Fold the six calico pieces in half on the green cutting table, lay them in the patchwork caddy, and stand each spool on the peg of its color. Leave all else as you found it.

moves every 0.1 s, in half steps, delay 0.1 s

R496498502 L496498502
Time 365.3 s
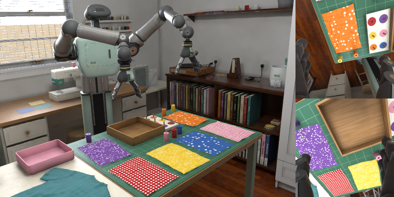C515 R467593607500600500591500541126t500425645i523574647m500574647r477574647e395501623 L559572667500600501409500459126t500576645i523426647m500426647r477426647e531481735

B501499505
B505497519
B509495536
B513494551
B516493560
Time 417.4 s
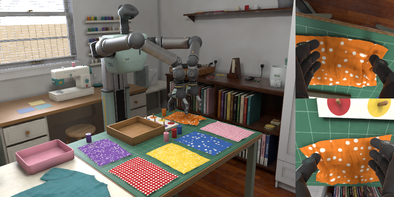C515 R545636659500600500425499566092t500444645i523554647m500554647r477554647e481524650 L570641687499600500575501434092t500556645i523447647m500446647r477446647e584536751

R503532508500500502500e513542507 L496520498
R503528508e511544505 L496518500502500500500
R501524506e509534505 L498514500
R500518504e509520509 L498510500
R500508502
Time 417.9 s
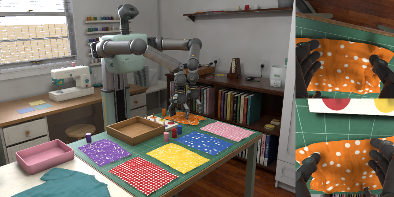C515 R546644660499600501425498566092t500444645i523554647m500554647r477554647e484532651 L570645686499600501575502434092t500556645i523447647m500446647r477446647e584539749

R498502502
hold
R496498500502500500500
hold
hold
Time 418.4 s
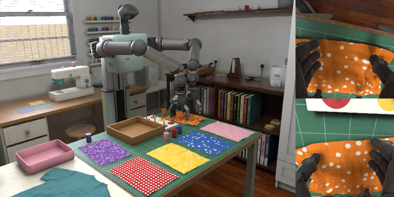C515 R546645660499600501425498566092t500444645i523554647m500554647r477554647e484532651 L569646686499600501575502434092t500556645i523447647m500446647r477446647e584539749

R498500500 L498502500
R498504500 L496504502
R498508500 L496508502
R498510500 L498510500
R498510500 L498512500
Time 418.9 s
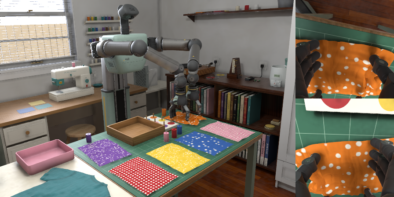C515 R547646660499600502425498566092t500444645i523554647m500554647r477554647e484533652 L570647686499600501575502434092t500556645i523447647m500446647r477446647e583540749

R498512500e504520500 L496512502
R498512500e502526500 L496512502
R498512500e502524502 L498510502
R498508500e504514504 L498506500
R496506502e502512504 L498504500
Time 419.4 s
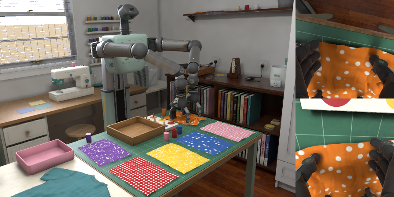C515 R547650660499600502425498566092t500444645i523554647m500554647r477554647e484538652 L570651687499600501575502434092t500556645i523447647m500446647r477446647e583542749

R496500500498500498500 L496502500
hold
R498500500500500500500
R498498500 Li500499500
Lt500499500
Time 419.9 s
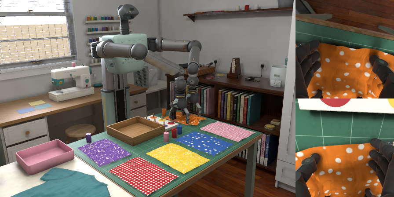C515 R547650660499600501425499566092t500444645i523554647m500554647r477554647e484538652 L569651687499600501575502434092t500556645i523447647m500446647r477446647e583543749

hold
R498500500 L498502500
R498502500t500500499
R496502500 L496504502
hold
Li500499500r500501500
Lt500499500r500501499
Rt500502501i500499500m500499500r500499500 Lt500497500i500501500m500502500
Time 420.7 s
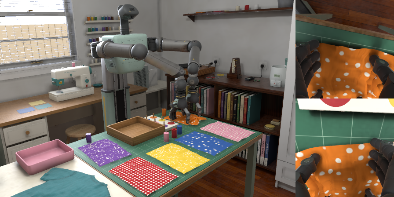C515 R547650660499600501425499566091t500444645i523553647m500553647r477553647e484538652 L569651687499600501575502434091t500556645i523447647m500447647r477447646e583543749

Rt500506501i500496500m500496500r500495500 Lt500494500i500505500m500505500r500504500
Rm500495500 Lr500506500
Ri500495500r500495500 Li500505500m500505500
Ri500495500m500495500r500495500 Li500505500m500505500r500506500
Ri500495500m500495500r500495500 Li500506500m500506500r500506500
Ri500495500m500495500r500495500 Lt500495500r500506500
Rt500505500i500495500m500495500r500495500 Li500506500m500506500r500506500
